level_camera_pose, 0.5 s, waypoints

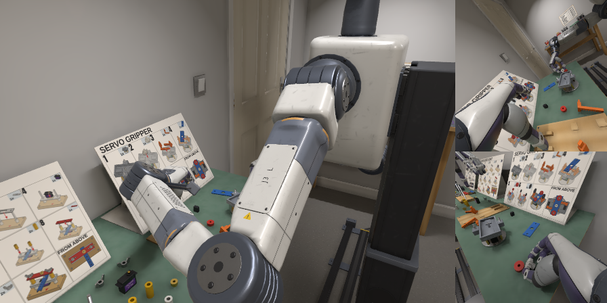R 115 578 1004, -7 79 -61, -99 -1 10, 10, tips 15 28 124, 15 64 125, 7 43 71, -10 40 63, -21 39 57. L -127 436 704, 9 91 39, -21 40 -89, 96, tips 15 12 123, 21 -106 124, 4 -106 125, -13 -107 122, -28 -104 102. Base. Camera 596, 0 39 92, 100 1 0
R529644501493579439401499510010t500500500i500500500m500500500r500500500l500500500 L468609426509591539479540411096t500500500i500500500m500500500r500500500l500500500 B500500500

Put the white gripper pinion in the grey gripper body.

R529639501493579439401499510000t501511497i502489497m500500495r500501495l500500497
